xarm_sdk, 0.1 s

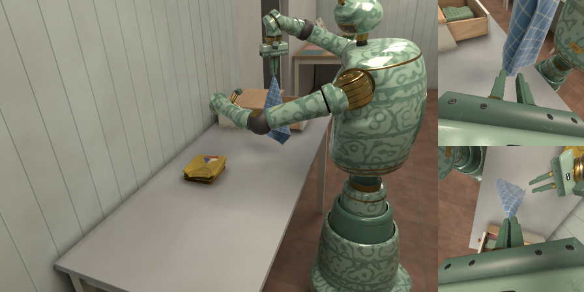R 413 -58 1208, 4 -6 -100, 81 58 0, 3. L 485 7 1004, -53 -65 -55, -76 64 -2, 20. Base. Camera -22 1318 1558, 43 -79 -43, -90 -43 -9
right.set_servo_cartesian([413.2, -58.1, 1208.1, 179.9, 4.1, 125.4])
right.set_gripper_position(21)
left.set_servo_cartesian([485.1, 7.1, 1003.9, -177.7, -56.4, -132.0])
left.set_gripper_position(158)
base.move(0.0, 0.0, 0.0)

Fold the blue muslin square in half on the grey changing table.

right.set_servo_cartesian([413.1, -58.1, 1208.2, 179.9, 4.1, 125.5])
right.set_gripper_position(38)
left.set_servo_cartesian([490.8, 0.9, 1003.2, -177.9, -55.7, -136.8])
base.move(0.1, 0.0, 0.0)
